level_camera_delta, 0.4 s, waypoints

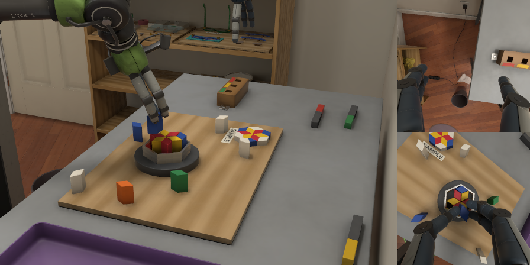R -82 367 862, 40 91 -6, 32 -20 -93, 12, tips 0 -15 145, 12 13 146, -12 15 147. L 130 344 1429, 10 99 4, -34 7 -94, 126, tips 0 75 145, 12 -74 147, -12 -74 147. Camera 491, 0 43 90, 100 0 0

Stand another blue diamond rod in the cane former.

R495507533500478500497t500502499i500500500m500497499 L500500500500500500500
